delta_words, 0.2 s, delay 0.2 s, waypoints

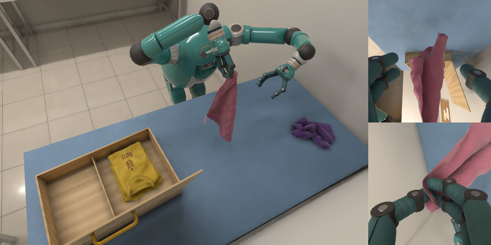R 212 561 625, 44 74 -51, -19 64 75, 0, tips 0 -3 141, 12 5 144, -12 4 144. L 452 743 737, -62 69 -38, 45 -9 -89, 82, tips 0 50 145, 12 -49 147, -12 -49 147. Base. Camera 1030, 4 82 57, 100 -5 0

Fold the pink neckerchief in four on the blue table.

R up 9 near 2 tipnear 1 cw 1t500518488i500483492m500486492 L left 1 down 16 near 3 cw 1 tipleft 6 open 14t500507500i500493499m500493499 B500500500
